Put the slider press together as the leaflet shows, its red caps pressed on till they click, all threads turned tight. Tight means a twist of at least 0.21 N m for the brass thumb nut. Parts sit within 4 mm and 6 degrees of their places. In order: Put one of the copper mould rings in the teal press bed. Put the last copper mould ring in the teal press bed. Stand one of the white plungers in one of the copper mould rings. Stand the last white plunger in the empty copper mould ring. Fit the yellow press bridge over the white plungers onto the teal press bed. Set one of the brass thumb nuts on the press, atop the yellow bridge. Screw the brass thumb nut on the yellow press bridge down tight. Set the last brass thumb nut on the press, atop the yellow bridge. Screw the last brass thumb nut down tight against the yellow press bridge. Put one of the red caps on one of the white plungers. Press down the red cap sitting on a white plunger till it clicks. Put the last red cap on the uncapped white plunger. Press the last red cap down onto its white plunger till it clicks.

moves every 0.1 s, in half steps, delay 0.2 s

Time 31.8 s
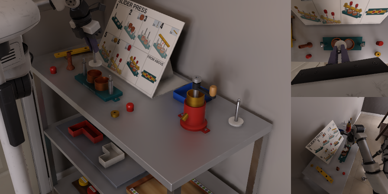C532 R445655579520595524577500437011e347629571

R496530507
hold
hold
hold
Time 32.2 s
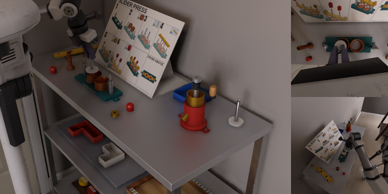C532 R443662582520595524578500437011e344633569

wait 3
R500506500
R498516499
R498526499
R500532500
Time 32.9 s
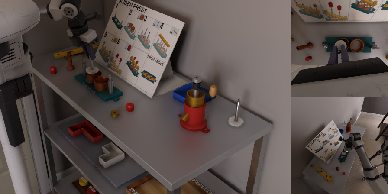C532 R443663582520595525578500437011e344634569

R504544498
R504554498
R503548499
R503540499
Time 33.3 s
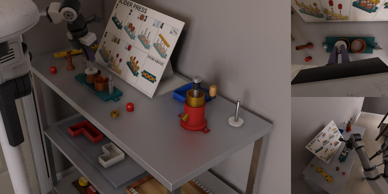C532 R442665582519594527578502437012e344635569

hold
hold
R502516501
R502500501
R502490501
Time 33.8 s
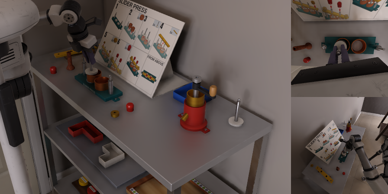C532 R443667582520594527578502437011e343636569

R503482499
R510484495e511498509
R517492492e516500513
Re513500509
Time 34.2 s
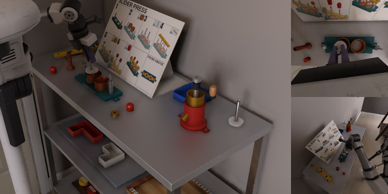C532 R443664582520595525578500437011e345635570

hold
hold
hold
R503500499
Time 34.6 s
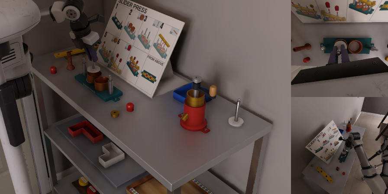C532 R445664581520595524578500437011e347635571

hold
R500500500
hold
hold
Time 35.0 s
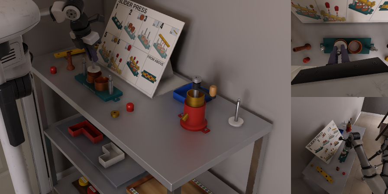C532 R445664581520595524578500437011e347635571

hold
R502508501
R502514501
R501518503
R499520502
R497520501
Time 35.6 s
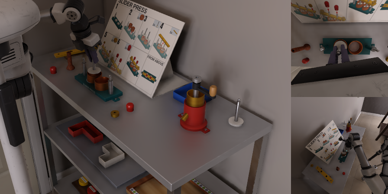C532 R445666581520595524578500437011e347636571

R497518501
R498512499
hold
R500500500
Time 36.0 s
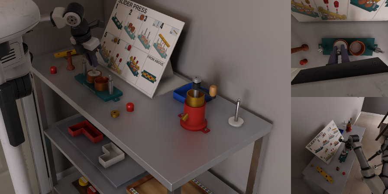C532 R445670581520595525577500437011e346638571

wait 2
R496500502
R493500503
R491500503
R491500503
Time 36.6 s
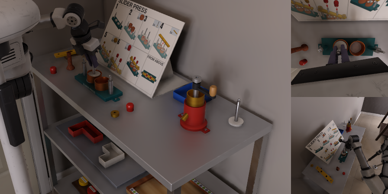C532 R445670581520595524578500437011e345638570

R492500502
R494500501
hold
hold
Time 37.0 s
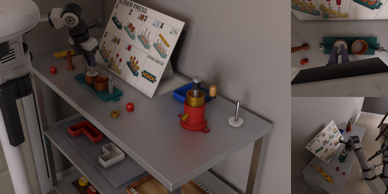C532 R443670582520595524577500437011e343639569

hold
R503498499
hold
hold
hold
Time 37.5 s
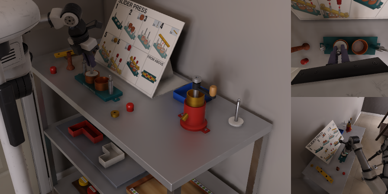C532 R443670582520595524578500437011e344638569

R500508500
R503516499
R503520499
R500518500
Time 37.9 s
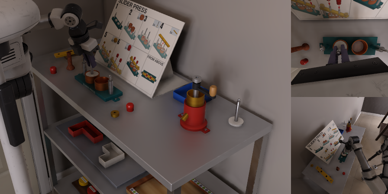C532 R443672582520595524578500437011e344639569

hold
hold
R500500500
hold
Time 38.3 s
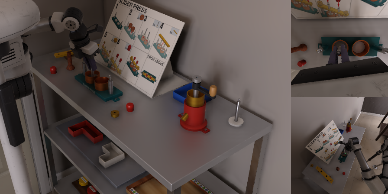C532 R443674582520595525577500437011e343641569

R500500500500500500519
hold
hold
hold
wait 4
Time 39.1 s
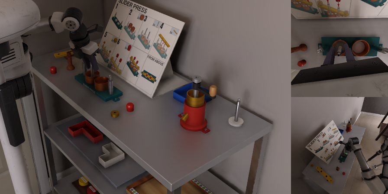C532 R443674582520595525578500437030e343641569

R500472500
R500442500
R507418497
R517412492500502500510
R546426477500506500500
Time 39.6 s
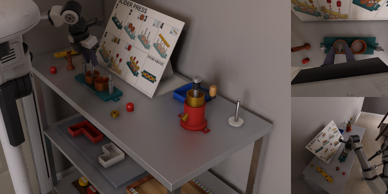C532 R444663582520595525578500437030e345634570

R576448463500510500500
R594470454500512500500
R599484450500514500500
R600492448500518500500
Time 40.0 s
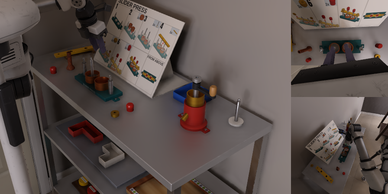C532 R458651575521595523573500432039e360623576

R601494446498518499500e606480523
R601496446498520499500e608486517
R601496446501520498500e608484510
R601496446501520498500
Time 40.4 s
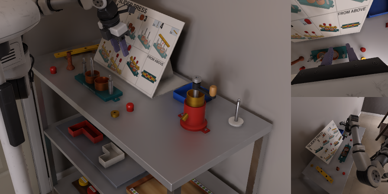C532 R479649563524595520564500423040e383617581

R601498446500522500500
R601500446498524499500
R600498445499524497500
R600496445501522498500
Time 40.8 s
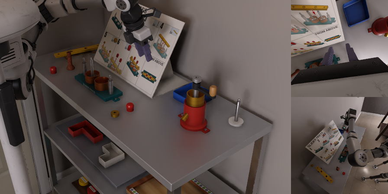C532 R501649551526595516551500414040e406614580

R601498446500522500500
R601498446498522499500e600506467
R601500446499522497500e596508462
R601502446501522498500e593506455
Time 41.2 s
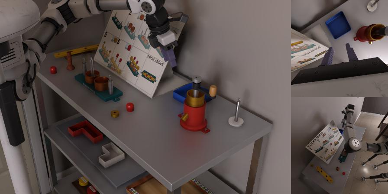C532 R523648539528595511536500407040e427613574

R601502446501522498500e592506450
R600504448498520499500
R600508448498518499500
R600512448501516498500
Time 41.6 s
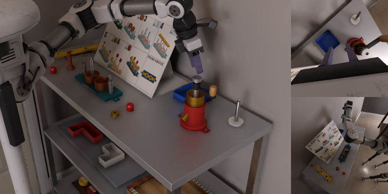C532 R544649528530595506521500402040e447615563

R600516448501516498500
R594532451501514498500
R582548458499512497500
R559556471499508497500
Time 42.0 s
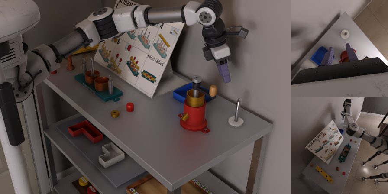C532 R565653516530595503509500400040e465618547

R536552485
R515532495
hold
hold
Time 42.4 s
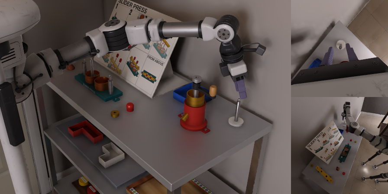C532 R574663511531595502505500400040e471623540

hold
R502502501
hold
R500500500
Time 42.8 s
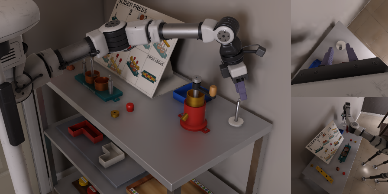C532 R574663512531595502505500400040e471623540

hold
R500504500
R497528501
R496552502
R496560502
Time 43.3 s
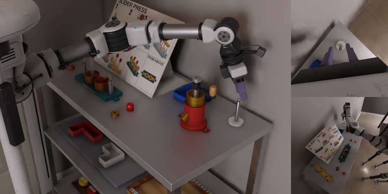C532 R574665512531595502505500400040e471624541

R500552500
R500532500
hold
hold
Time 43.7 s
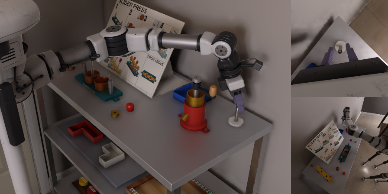C532 R573676512531595502505500400040e470629543

R499500502500500500460
hold
R500500500
hold
hold
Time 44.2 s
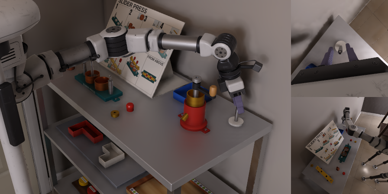C532 R573676512531595502505500400029e470629543

hold
hold
hold
R490468508
R476436518500498500500
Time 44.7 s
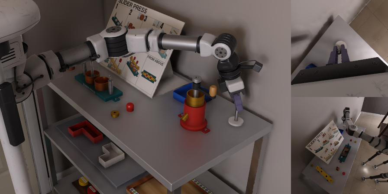C532 R573676512531595502505500400011e470629543

R460420529500496500500
R445422538499492502500
R436428544499490502500
R429436547500488500500e446470551
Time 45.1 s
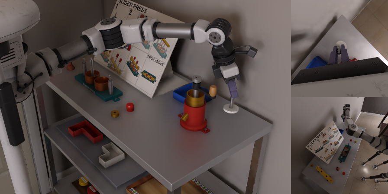C532 R565661518531595503509500400011e464621550

R419448548502488501500
R414460549501488503500
R409470549499486502500
R405478548499484502500
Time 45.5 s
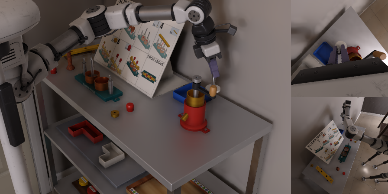C532 R549649528531595506517500402011e450615561

R403486547500484500500
R403490547500484500500
R403494547499484502500
R401496546499484502500e411502535
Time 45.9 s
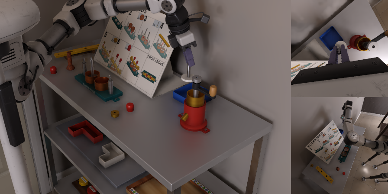C532 R529646538531595509529500404011e431613572

R401498546499482502500e408506531
R401500546501482503500e407506526
R401502546501484503500
R400502545500484500500
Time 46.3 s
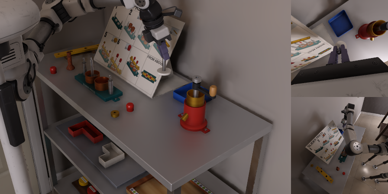C532 R508645548529595513540500409011e412613579

R400502545500484500500
R401504543499484502500
R402508541499486502500
R402510541499488502500e399528494
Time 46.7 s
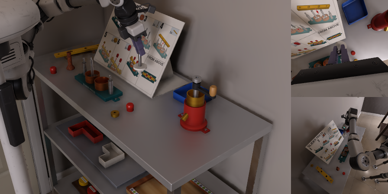C532 R487646558527595516551500414011e390615581

R402512541500488500500e399538490
R403520535500488500500
R411538524499490502500
R426554512499492502500
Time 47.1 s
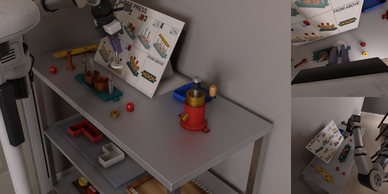C532 R466649566526595518558500419011e368623579

R455560504
R478552500500498500500
R494532498
hold
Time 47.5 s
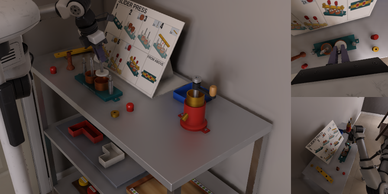C532 R455660568525595519561500421011e355632575

hold
hold
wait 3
R499508502
R499516502
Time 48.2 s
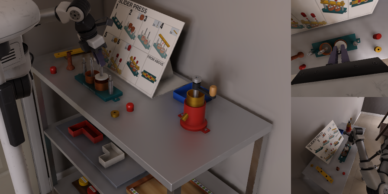C532 R454662567525595519561500421011e355632575

R500524500
R500530500
R500532500
R500530500
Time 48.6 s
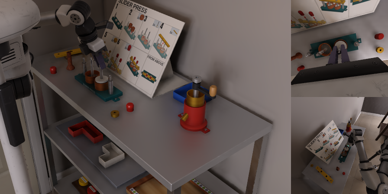C532 R454666568525595519561500421011e354635575

R500518500
hold
hold
R500500500500500500519
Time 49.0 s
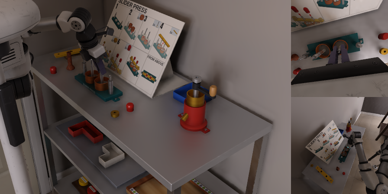C532 R454671568525595519561500421011e353637575

hold
hold
hold
hold
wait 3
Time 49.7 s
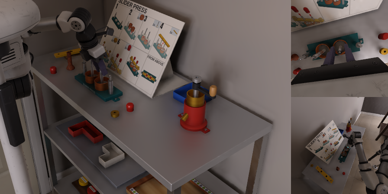C532 R454671568525595519561500421030e354637575

R500472500
R501444503
R497424512
R493418526500502500525
R481434555
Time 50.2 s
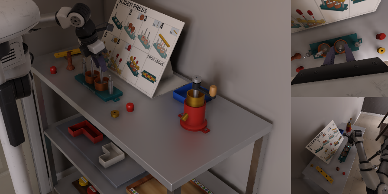C532 R454663568525595519561500421030e354632575

R472458580501502498500e480508490
R464482596501504498500
R459498600503504499500
R458508599503504499500
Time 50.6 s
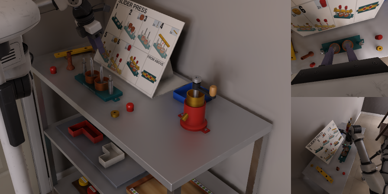C532 R450650581526595519560499420053e350632573

R458510599502506497500
R458514599502506497500
R456516598503506499500
R456518598503504499500
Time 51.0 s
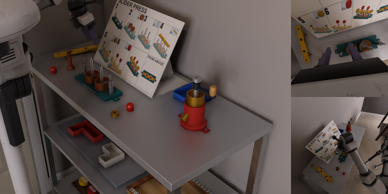C532 R441652603528594518557499418055e345637570

R457518596504504498500
R457524596504506498500
R458530594501506498500
R459538593501504498500
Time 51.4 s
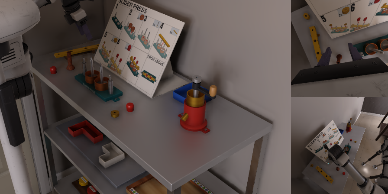C532 R431656623529594518553500415055e344641570

R461546587503504499500
R463560576503504499500
R469568563
R479564544
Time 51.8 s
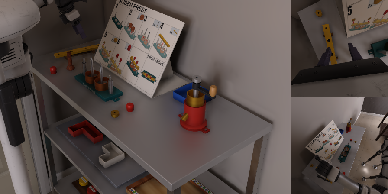C532 R422665642531594517550500413055e346645571

R489550524
R496528509
R501510503501500498500
R500500500
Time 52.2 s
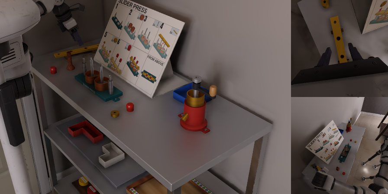C532 R418678650531594517549500413055e347650571

hold
hold
hold
R499522497
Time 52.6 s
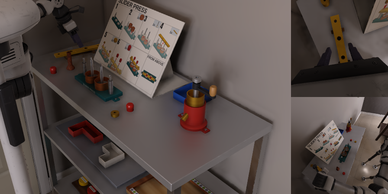C532 R418678650532593517549500413055e347650571

R499542494500502500500
R499550494e495532492
R499542497e499530494
R500524500
